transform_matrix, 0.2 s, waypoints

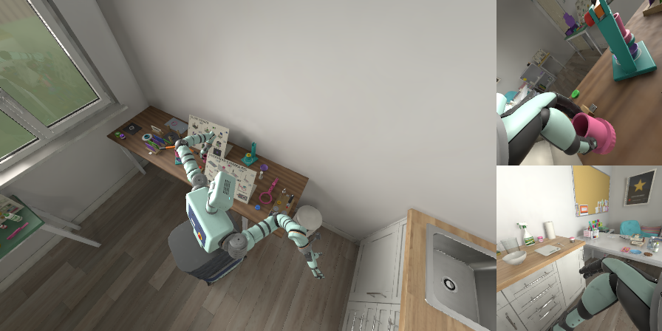R 395 -543 383, 55 -52 -66, -69 -72 -2, 81, tips 13 -10 103, 18 89 104, 3 90 105. L 286 589 102, 0 0 -100, 95 30 0, 37, tips 13 -14 105, 18 -63 106, 3 -64 106. Base. Camera 24 -433 1370, 34 47 -82, 83 -56 2
right matrix: 0.465 -0.694 0.550 0.395 -0.464 -0.720 -0.516 -0.543 0.754 -0.016 -0.657 0.383; gripper: 0.081; thumb: 0.013 -0.010 0.103; index: 0.018 0.089 0.104; middle: 0.003 0.090 0.105
left matrix: -0.299 0.954 -0.003 0.286 0.954 0.299 0.000 0.589 0.001 -0.003 -1.000 0.102; gripper: 0.037; thumb: 0.013 -0.014 0.105; index: 0.018 -0.063 0.106; middle: 0.003 -0.064 0.106
base: 0.000 0.000 0.000

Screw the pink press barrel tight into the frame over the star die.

right matrix: 0.464 -0.694 0.550 0.395 -0.465 -0.720 -0.515 -0.543 0.754 -0.016 -0.657 0.383
left matrix: -0.214 0.977 0.005 0.306 0.977 0.214 0.000 0.579 -0.001 0.005 -1.000 0.119; gripper: 0.022; thumb: 0.013 -0.026 0.103; index: 0.018 -0.056 0.104; middle: 0.004 -0.059 0.105
